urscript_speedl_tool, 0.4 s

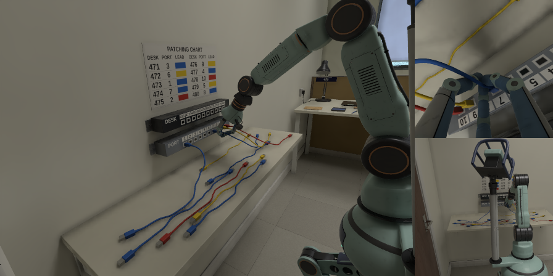R 43 298 903, -47 83 30, -84 -53 16, 0, tips 0 -10 148, 5 0 142, -6 3 146. Base. Camera 413, -2 33 94, 100 6 0

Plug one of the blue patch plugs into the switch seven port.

speedl(in_tool([0.000, 0.000, 0.000, 0.00, 0.00, 0.00]), a=5)
rq_move(240)
set_thumb([0.000, 0.000, 0.000])
set_index([0.000, 0.000, 0.000])
set_middle([-0.011, 0.008, 0.004])
set_base([0.000, 0.000, 0.000])
